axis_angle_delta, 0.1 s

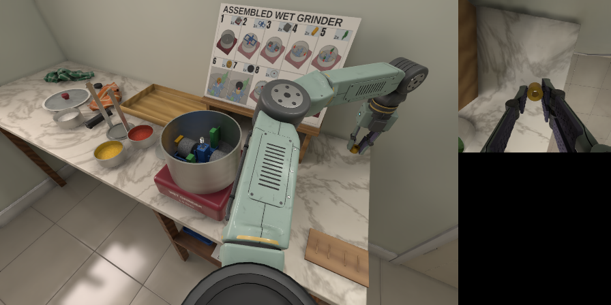R 804 -283 875, 1 0 -100, -7 -100 0, 24. Base. Camera 234 19 1348, 67 17 -73, 24 -97 0

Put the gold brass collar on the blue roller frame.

position: -3.9 4.2 3.7; rotation: 0.01 0.06 1.00 9.9; gripper: 0.1
base: 0.0 0.0 0.0
